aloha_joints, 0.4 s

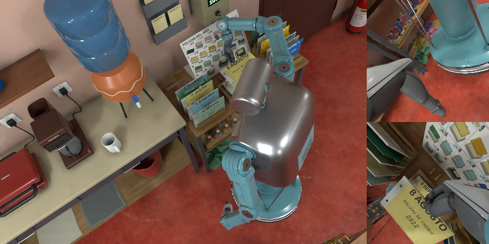R joints 98 64 -97 75 113 -101 32, 410 -390 913, -81 41 -41, 43 -6 -90, 0, tips 19 54 117, 22 67 128, 4 64 127. L joints -16 14 9 51 83 -39 -128, 104 322 407, -8 12 -99, -57 81 14, 96, tips 15 12 123, 21 -106 124, 4 -106 125. Torso joints 243. Base. Camera -131 630 2327, 37 -33 -87, -85 -51 -17
[-0.282, 0.242, 0.149, 0.892, 1.450, -0.688, -2.240, 1.00, 0.015, 0.012, 0.123, 0.021, -0.106, 0.124, 0.004, -0.106, 0.125, 1.709, 1.121, -1.693, 1.305, 1.970, -1.757, 0.563, 0.00, 0.019, 0.054, 0.117, 0.022, 0.067, 0.128, 0.004, 0.064, 0.127, 0.243, 0.000, 0.000, 0.000]

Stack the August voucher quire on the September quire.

[-0.282, 0.242, 0.150, 0.892, 1.450, -0.688, -2.241, 1.00, 0.015, 0.012, 0.123, 0.021, -0.106, 0.124, 0.004, -0.106, 0.125, 1.622, 1.101, -1.699, 1.236, 1.973, -1.710, 0.478, 0.00, 0.020, 0.067, 0.109, 0.021, 0.058, 0.125, 0.004, 0.057, 0.125, 0.243, 0.000, 0.000, 0.000]
